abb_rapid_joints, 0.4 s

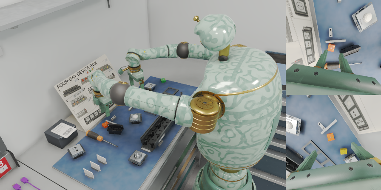R joints 90 19 -80 67 -140 115 -54, 601 -127 116, 0 -1 -100, 89 -46 1, 110. L joints 106 11 -118 50 139 -88 132, 639 136 105, 0 -1 -100, -95 31 0, 37. Torso joints 281. Base. Camera -114 887 904, 46 -69 -56, -86 -51 -8
T_ROB_R: MoveAbsJ [90.4,18.8,-79.7,66.9,-139.6,114.5,-53.6], vmax, fine, tool0;
T_ROB_R: g_MoveTo 110.0;
T_ROB_L: MoveAbsJ [106.2,10.9,-118.1,50.0,139.3,-87.7,131.9], vmax, fine, tool0;
T_ROB_L: g_MoveTo 36.8;
Set_torso [281.1];
Set_base [0.0,0.0,0.0];

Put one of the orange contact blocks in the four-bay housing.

T_ROB_R: MoveAbsJ [90.4,18.8,-79.7,67.1,-139.6,114.5,-53.5], vmax, fine, tool0;
T_ROB_L: MoveAbsJ [106.3,10.9,-118.1,50.1,139.2,-87.6,131.9], vmax, fine, tool0;
Set_base [7.4,3.2,0.0];
